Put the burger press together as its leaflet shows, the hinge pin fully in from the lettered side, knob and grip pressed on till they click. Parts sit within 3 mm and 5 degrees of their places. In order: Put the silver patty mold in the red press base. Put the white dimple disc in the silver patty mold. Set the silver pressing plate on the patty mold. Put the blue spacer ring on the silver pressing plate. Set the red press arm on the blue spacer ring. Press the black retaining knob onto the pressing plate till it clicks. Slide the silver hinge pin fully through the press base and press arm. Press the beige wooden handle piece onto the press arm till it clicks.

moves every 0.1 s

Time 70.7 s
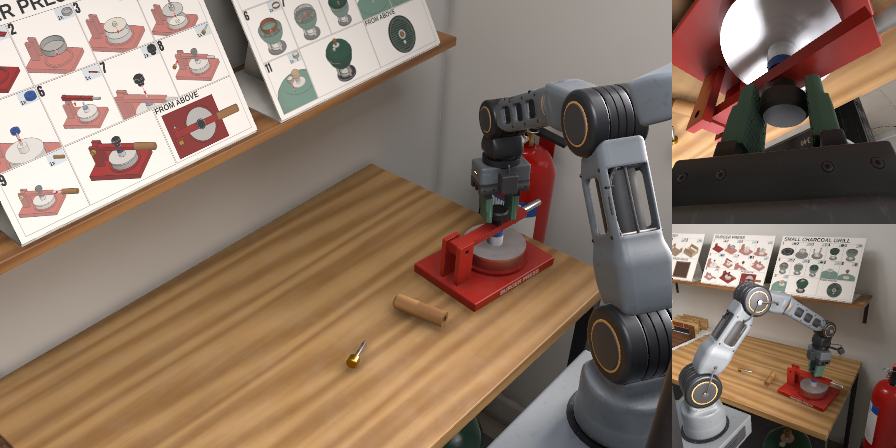C535 R577742598503599487598500521036e596654532

R500515500
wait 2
R500509500
R500504499
R500501499
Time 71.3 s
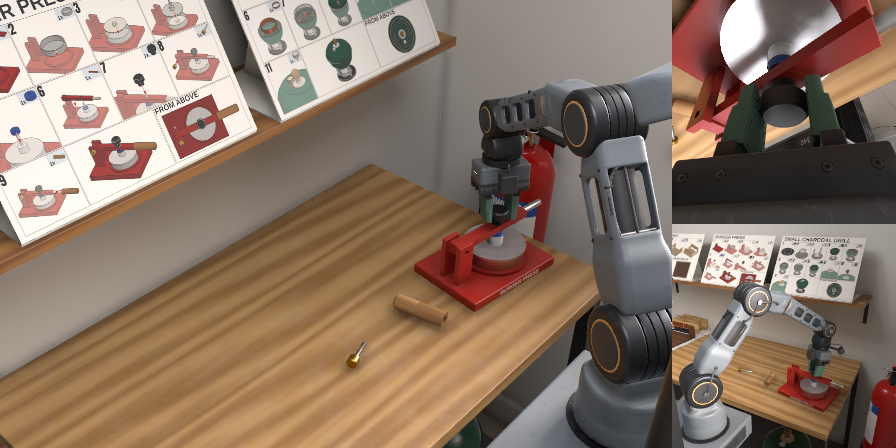C535 R577742598503599487598500521036e596654532

R500499499
hold
hold
R500498500500501500517
hold
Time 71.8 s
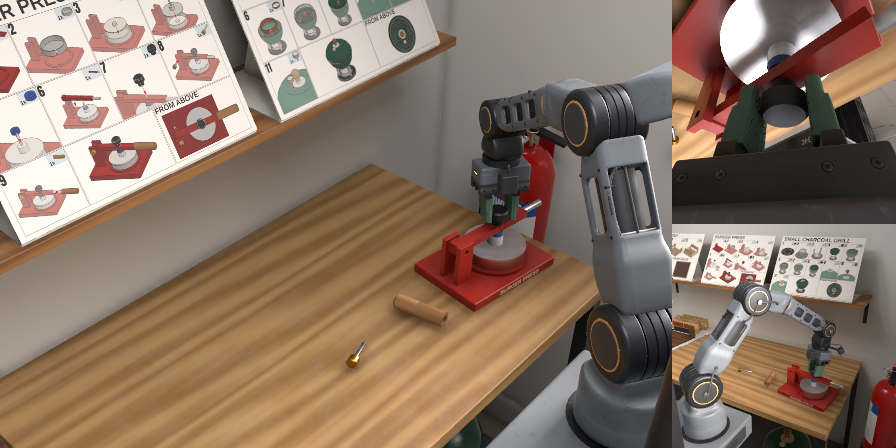C535 R577742598503599487598500520036e596654532

hold
hold
hold
R500495499
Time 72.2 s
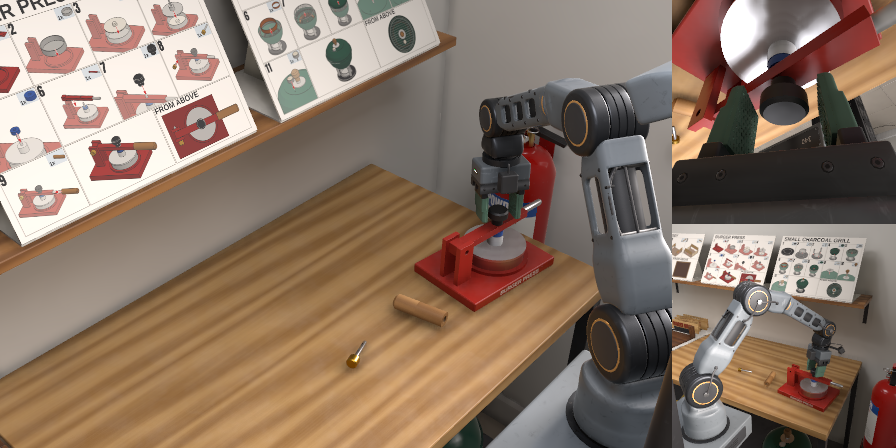C535 R577742598503599487598500520053e596654532

R500486499
R497479497
R492479493500501500491
R483485483500503500500
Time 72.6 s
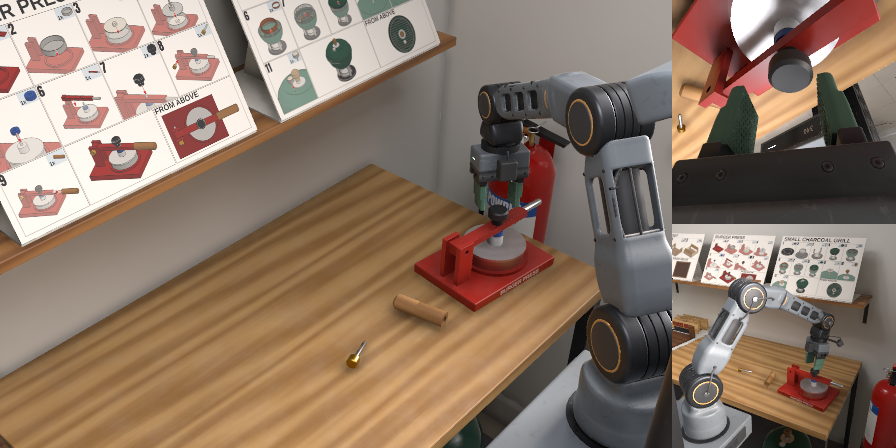C535 R575734597503599487598500520053e596651528

R473492472500505500500
R467499464500507500500
R465504462500507500500
R464507462500508500500
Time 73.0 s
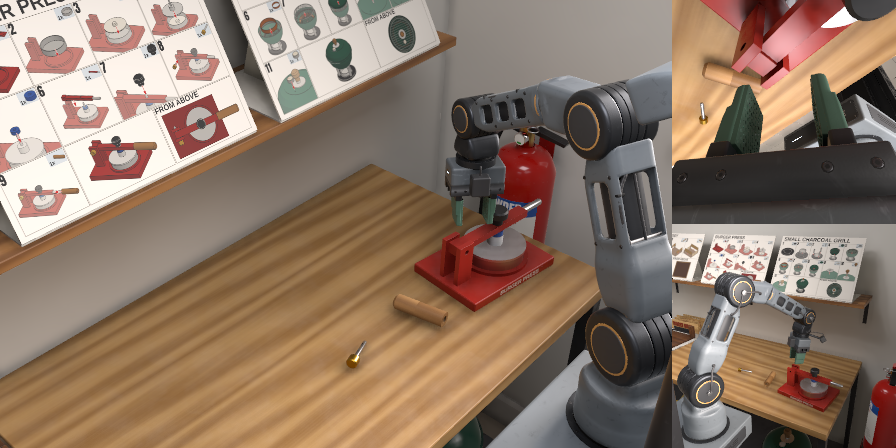C535 R562733582502599487599500511044e594647519

R464509462500508500500
R464511462500508500500
R464512462500509500500
R464513463500509501500
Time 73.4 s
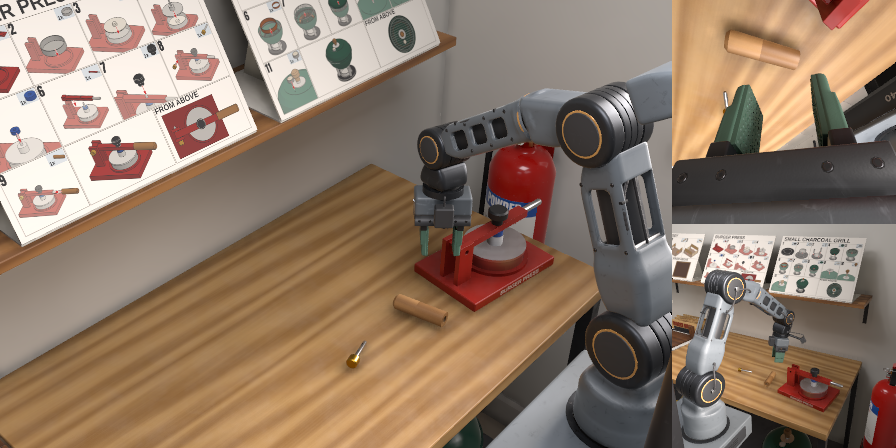C535 R544738563500599488600499496044e590645512

R465514463500509501500
R465515463500509500500
R465516463500509500500
R465517464500509500500
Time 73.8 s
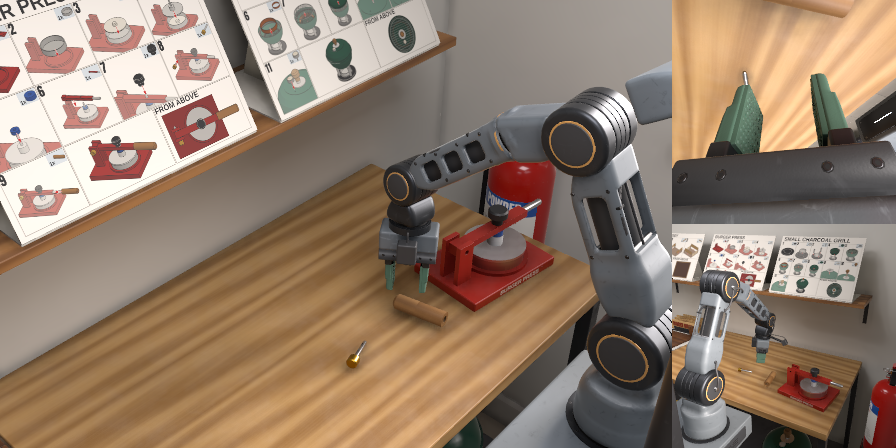C535 R529745547499599489598499482044e584646509

R465518464500508501500
R465519465500508501500
R466520465500508500500
R469521468500507500500
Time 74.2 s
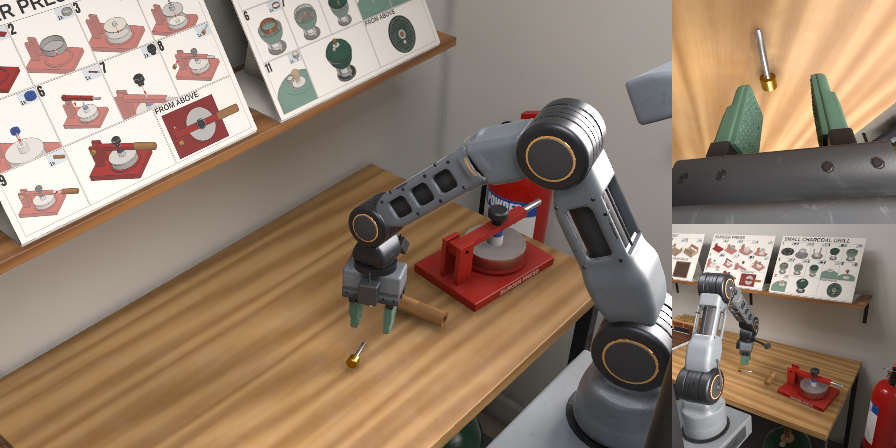C535 R514753531497599489596499471044e575649506

R473521472500505500500
R480519480500504501500
R487516488500503501500
R494511494
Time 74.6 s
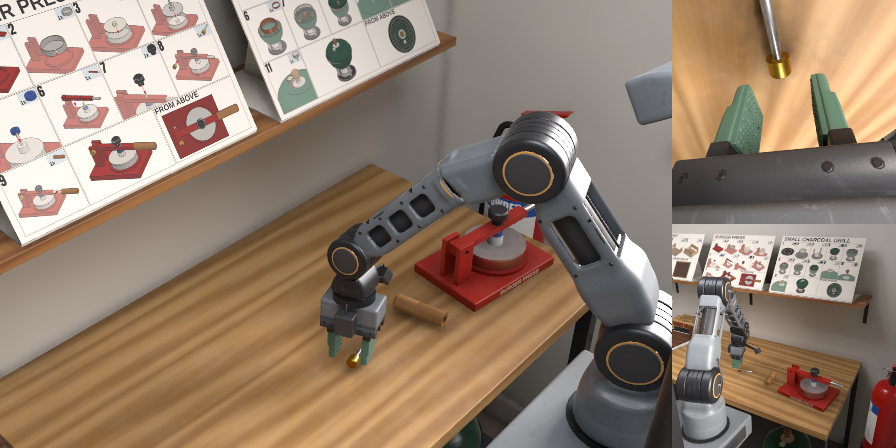C535 R507761523496599490594500465044e567653504

hold
hold
hold
hold
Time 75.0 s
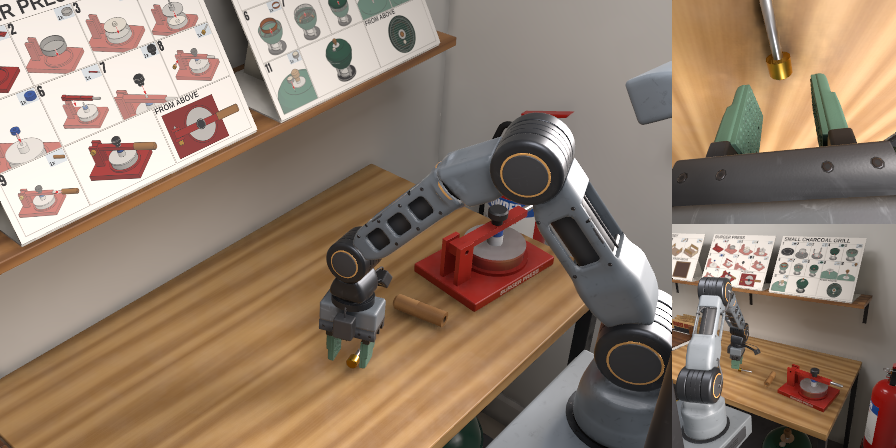C535 R506761523496599490594500466044e566654504

R500509501
R500517502500501500500
R500517501
R500512500
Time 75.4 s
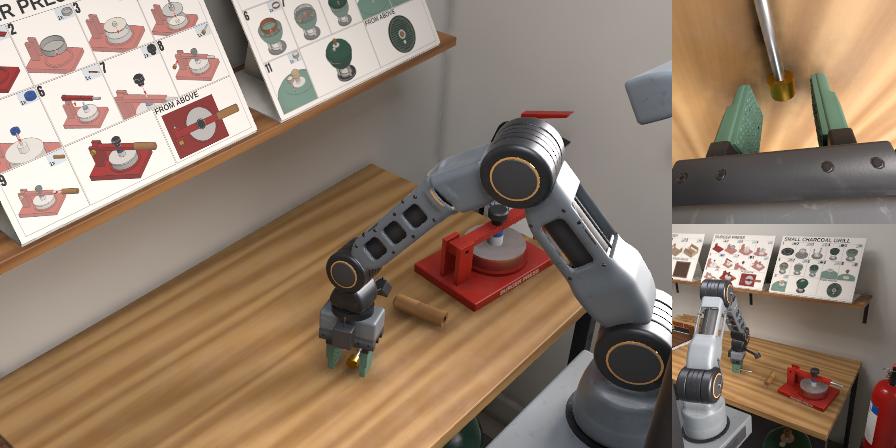C535 R506767524496599490594500465044e563656506

R500507499
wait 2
R500499500500500500460
R500500500500500500460
R500500500500500500460
